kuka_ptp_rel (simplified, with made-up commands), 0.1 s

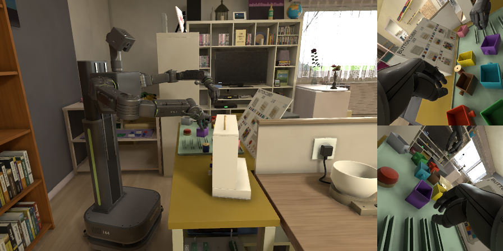R joints 78 38 -87 86 113 -37 -44, 578 -40 856, 13 26 -96, 26 92 29, 11, tips 12 28 105, 20 51 106, 6 52 105, -8 34 55, -18 33 50. L joints 98 65 -95 93 105 -48 -17, 582 281 952, 11 -9 -99, -76 64 -14, 6, tips 12 -31 104, 20 -48 105, 5 -49 105, -8 -34 55, -18 -33 50. Torso joints 624. Base. Camera 805 -1180 1200, -25 93 -27, 97 26 -2

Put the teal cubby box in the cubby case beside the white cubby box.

R: PTP_REL {A1 0.08, A2 -4.27, A3 0.38, A4 -3.13, A5 0.75, A6 -2.39, A7 -1.79}
R: GRIP(10.9)
L: PTP_REL {A1 -0.01, A2 -0.06, A3 0.01, A4 -0.09, A5 0.03, A6 -0.01, A7 -0.05}
L: GRIP(5.2)
